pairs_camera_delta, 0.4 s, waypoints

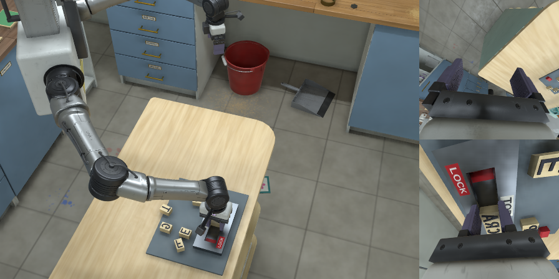R 21 273 1709, 1 66 75, -95 -22 21, 35. L 23 -371 1983, 1 66 75, 21 73 -65, 94. Camera 2368, -1 -66 -75

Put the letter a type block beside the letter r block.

R: position x=+1 y=+0 z=+3 grip=+13 | L: position x=+0 y=+0 z=+0
